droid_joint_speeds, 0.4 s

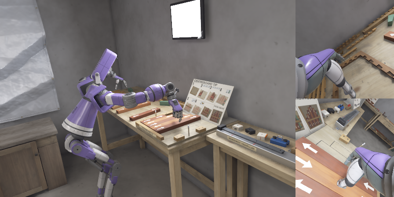R joints 145 80 -107 76 69 -95 83, 457 -599 78, -2 24 -97, 1 -97 -24, 37, tips 15 10 124, 15 82 126, 6 43 74, -10 41 66. L joints 136 90 -81 126 82 -80 37, 438 343 152, 0 0 -100, -100 0 0, 96, tips 15 12 123, 21 -106 124, 4 -106 125, -13 -107 122. Torso joints 350. Base. Camera -442 -1888 703, 45 85 -28, 87 -49 -10

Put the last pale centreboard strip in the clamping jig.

[-0.03, 0.14, 0.18, 0.90, 0.01, 0.13, -0.44, 0.60, 0.000, 0.000, 0.000, 0.000, 0.004, 0.000, 0.000, 0.000, 0.000, 0.000, 0.000, 0.000, 0.00, 0.00, 0.00, 0.00, 0.00, 0.00, 0.00, 0.00, 0.000, 0.000, 0.000, 0.000, 0.000, 0.000, 0.000, 0.000, 0.000, 0.000, 0.000, 0.000, 0.000, 0.000, 0.000, 0.000]
